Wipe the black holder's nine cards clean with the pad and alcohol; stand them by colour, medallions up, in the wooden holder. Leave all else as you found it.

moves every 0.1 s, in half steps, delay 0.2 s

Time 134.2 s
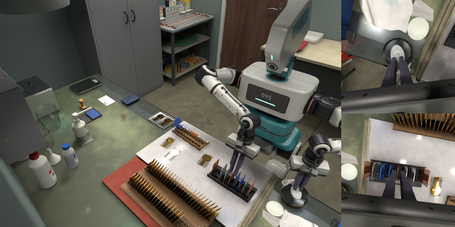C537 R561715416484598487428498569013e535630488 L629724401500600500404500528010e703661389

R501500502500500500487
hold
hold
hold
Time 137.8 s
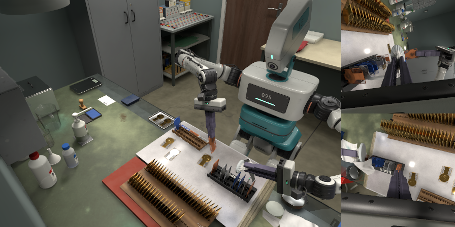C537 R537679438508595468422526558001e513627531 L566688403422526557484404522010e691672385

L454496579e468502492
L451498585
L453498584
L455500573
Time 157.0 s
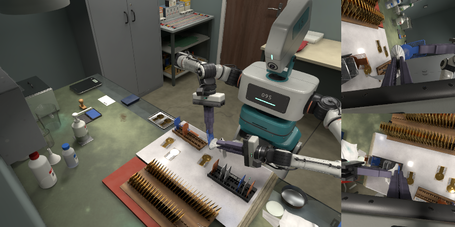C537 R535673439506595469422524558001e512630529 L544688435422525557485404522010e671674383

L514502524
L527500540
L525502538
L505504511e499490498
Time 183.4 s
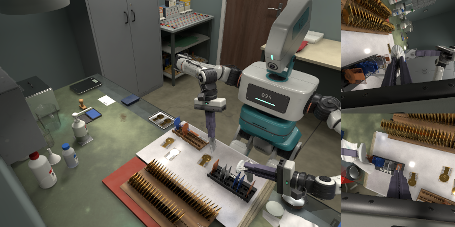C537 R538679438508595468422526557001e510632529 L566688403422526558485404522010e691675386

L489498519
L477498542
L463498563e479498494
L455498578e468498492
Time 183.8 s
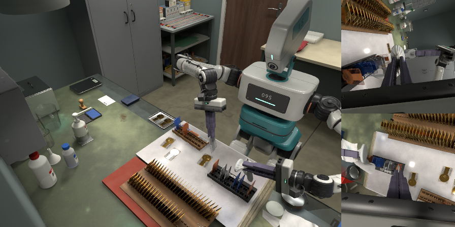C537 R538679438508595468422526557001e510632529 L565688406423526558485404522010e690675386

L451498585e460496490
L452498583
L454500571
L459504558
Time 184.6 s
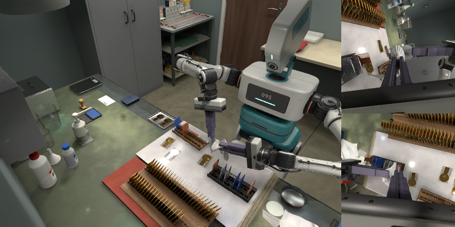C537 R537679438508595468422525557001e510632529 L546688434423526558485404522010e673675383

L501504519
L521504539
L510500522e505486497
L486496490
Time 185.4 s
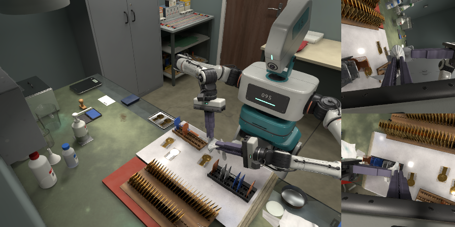C537 R536679438506595469422524558001e511632529 L543688434423526558485404522010e670674383

L527510540
L525512538
L506504513
L483496485
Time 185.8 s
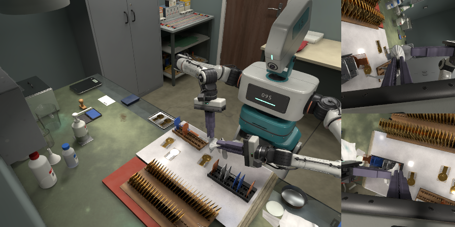C537 R537679439506595470422524558001e511632529 L546688437422525557485404522010e671674383

L467492469
L468494471
L492500496
L514508522
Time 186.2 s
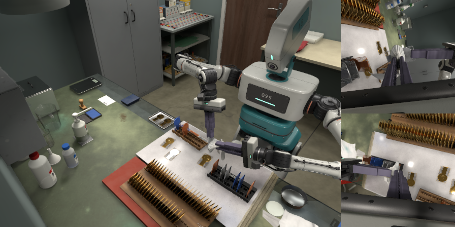C537 R536679438506595469422524558001e511632529 L543687434423526558485404522010e670675383

L527512540e518486498
L525512538
L504504514
L487496487
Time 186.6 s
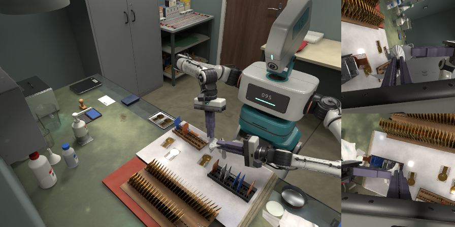C537 R537679439506595470422524558001e511632529 L546688437422525557485404522010e671674383

L497492473
L519490468
L542492451
L551496435
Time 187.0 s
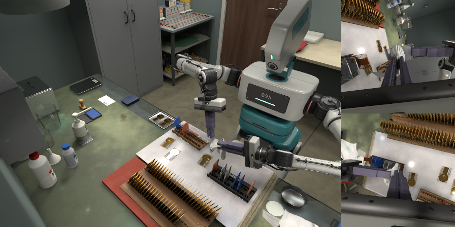C537 R537679438507595469422525558001e511632529 L546688434423526558485404522010e672674383

L550500426
L547504423e546500508
L546504421e539498508
L543504424e532500508
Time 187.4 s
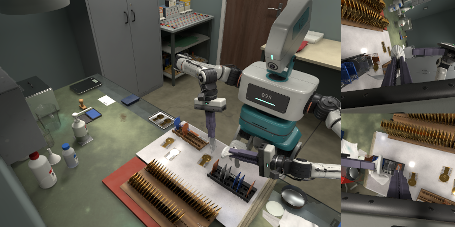C537 R538679438508595468422526557001e510632529 L557687420422526558485404522010e683676384

L536504438e523500506
R500500500 L526502456e514496503
L513502477
hold
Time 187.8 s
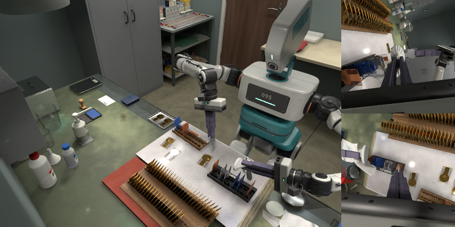C537 R538679438508595468422526557001e510632529 L566688405422526558485404522010e690675386

hold
hold
hold
hold
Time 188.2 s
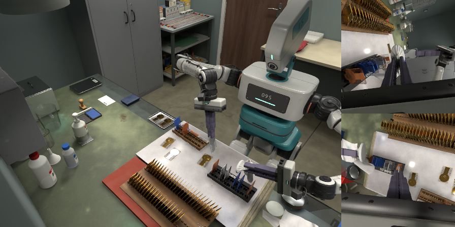C537 R538679438508595468422526557001e511632529 L567688403423526558485404522010e691675386

hold
hold
hold
hold
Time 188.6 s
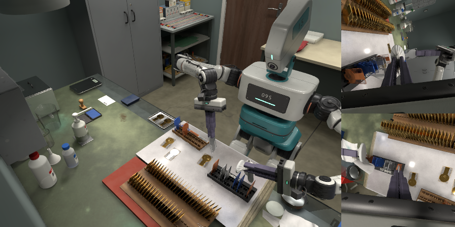C537 R538679438508595468422526557001e510632529 L567688403423526558485404522010e691675386

hold
hold
hold
R494504521501502502500 L513502501497498492500
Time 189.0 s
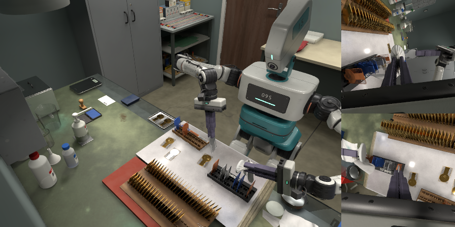C537 R538679438508595468422526557001e511632529 L567688403423526558485404522010e691675386

R490508543505504504500 L530506502492494481500
R485512568507508507500 L554508505485490469500
R480518585508510509500 L574510506480488458500
R478520594508510509500e497504572 L585512506480486451500
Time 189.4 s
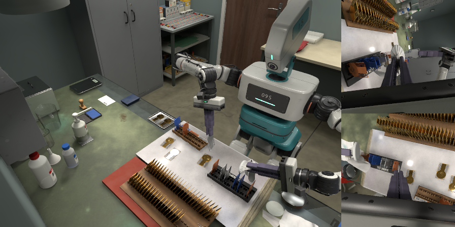C537 R536680444505595470423523560001e510633532 L571689404424536554475407526010e694672386

R478520594511510509500 L593514506477484448500
R480518593511510509500 L596514504476484446500
R478520594511510509500 L596514504478484445500
R478520594509510511500 L596518504479486447500
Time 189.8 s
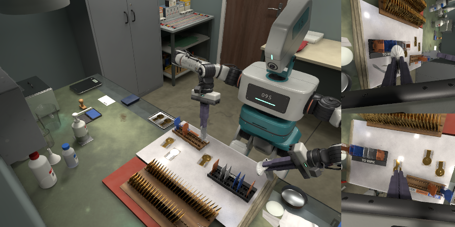C537 R531684465496597476427513567001e509634548 L590692405438569536440428535010e704662390

R480520590511510509500 L596524504478486449500
R484514573510508508500 L592542504480486451500
R487510552506506506500 L584560504482488454500
R493506526504504502500 L577566504482488459500
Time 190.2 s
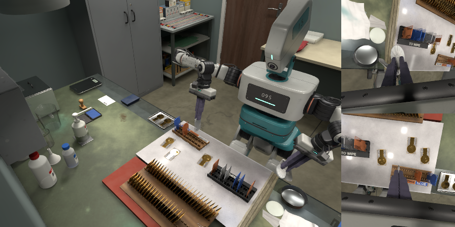C537 R527689485487598484431503573001e510639563 L611696406466592516414462535010e706657391

L570564504485490462500
L553550503488492472500
L534532504492496481500
L517514501496498491500e492496498
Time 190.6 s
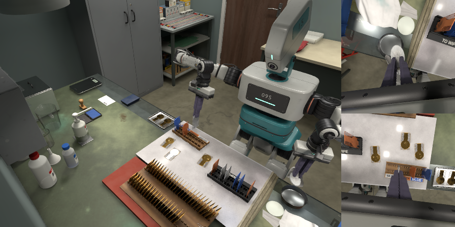C537 R526690490485598486433500574001e511642568 L627710406494600503405493530010e704658390

L506504501e500494500
L500500500
hold
hold
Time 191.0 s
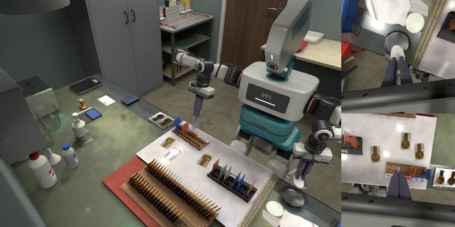C537 R526690489485598486433500574001e511641567 L631713407500600500404500528010e703657389

hold
hold
hold
hold
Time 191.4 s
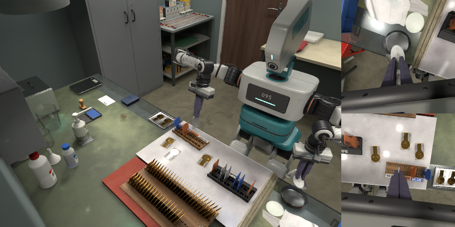C537 R526690489485598486433500574001e511641567 L631713407500600500404500529010e703657389

hold
R498514501
R498534501
R500562500
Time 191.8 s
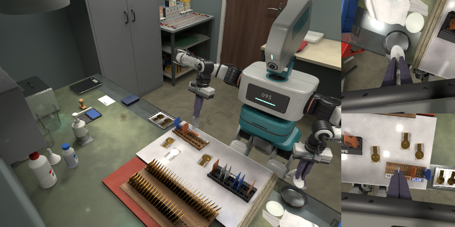C537 R526690489485598486433500574001e511641567 L631713407500600500404500529010e703657389

R501578502e499522510
R501572502
R500556500
R500542500
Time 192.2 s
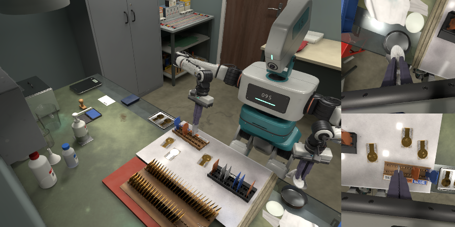C537 R526704490485598486433500574001e510645569 L630713407500600500404500529010e703658389

R500532500
R500522500
R500516500
R500508500
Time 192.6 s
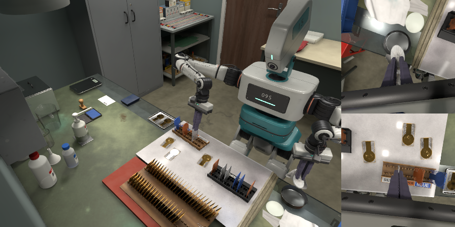C537 R526713490485598486433500574001e510649569 L631713407500600500404500529010e703658389

hold
hold
R500500500500500500512
hold
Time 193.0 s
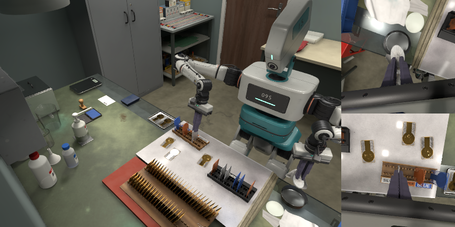C537 R526715490485598486433500574001e510650569 L631713407500600500404500529010e703658389

hold
hold
hold
hold
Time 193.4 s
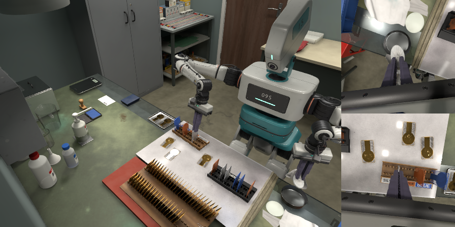C537 R526715490485598486433500574012e510650569 L630713407500600500404500529010e703658389

R500496500 L500502500
R500478500 L498518494
R502458496 L496536486
R512452478 L494556480
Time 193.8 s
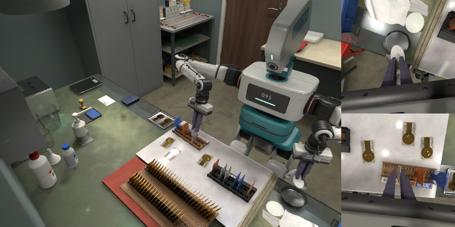C537 R526714490485598486433500574013e510650569 L630714406500600500404500529010e703658389

R525456457501498502500 L493566476
R538474434e486454411 L495560482
R547494419e490456391 L498546489
R551504414500498500500e499464383 L498536494
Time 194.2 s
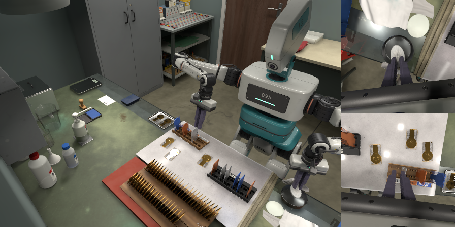C537 R529704483484598486432499574013e509644563 L629726402500600500404500528010e703661389

R553504410e506472386 L498530497
R553502410e514480387 L499524498
R553502410498498501500e522484392 L499516498
R551504411498496501500e531488398 L500508500
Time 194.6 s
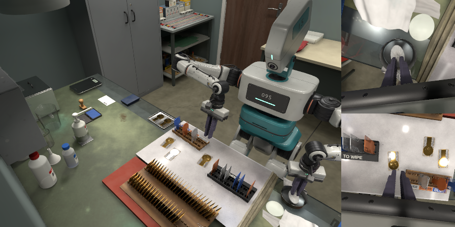C537 R541704464484598487432499573013e508636537 L629734401500600500404500529010e703663389

R551504411e537492404
R551504411499498498500
R551502411500496500500
R550502409
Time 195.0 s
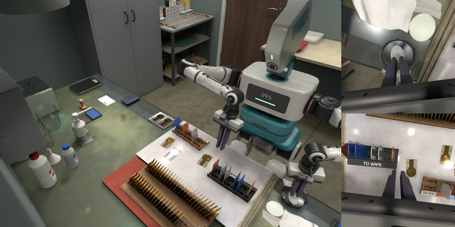C537 R552705444484598487431498572013e515633513 L629735401500600500404500529010e703664389

R550502409
R550502409497498499500e562504427
R550502409497496499500
R550502409498496501500
